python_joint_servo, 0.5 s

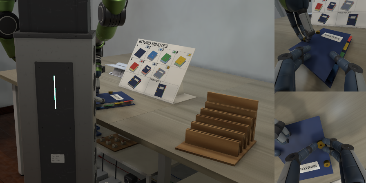R joints -22 19 46 3 -103 6, 443 -71 42, 4 0 -100, 96 27 4, 10, tips 0 -15 144, 12 14 145, -12 12 145. L joints -55 -9 51 151 -27 -62, 340 -84 42, 84 -40 -37, -48 -86 -15, 50, tips 0 34 146, 12 -33 147, -12 -33 147. Torso joints 795. Base. Camera -1341 -254 565, 96 -1 -28, -1 -100 2
right.servo_j([-0.381, 0.333, 0.807, 0.058, -1.792, 0.102])
right.gripper.move(0.010)
right.move_thumb(0.000, -0.015, 0.144)
right.move_index(0.012, 0.014, 0.145)
right.move_middle(-0.012, 0.012, 0.145)
left.servo_j([-0.965, -0.150, 0.899, 2.641, -0.475, -1.080])
left.gripper.move(0.050)
left.move_thumb(0.000, 0.034, 0.146)
left.move_index(0.012, -0.033, 0.147)
left.move_middle(-0.012, -0.033, 0.147)
torso.move(0.795)
base.move(0.000, 0.000, 0.000)

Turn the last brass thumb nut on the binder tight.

right.servo_j([-0.237, 0.158, 1.058, 0.660, -1.426, 1.182])
right.gripper.move(0.000)
right.move_thumb(0.000, 0.009, 0.132)
right.move_index(0.012, -0.004, 0.137)
right.move_middle(-0.012, -0.002, 0.139)
left.servo_j([-0.966, -0.144, 0.888, 2.646, -0.458, -1.087])
left.gripper.move(0.055)
left.move_thumb(0.000, 0.040, 0.146)
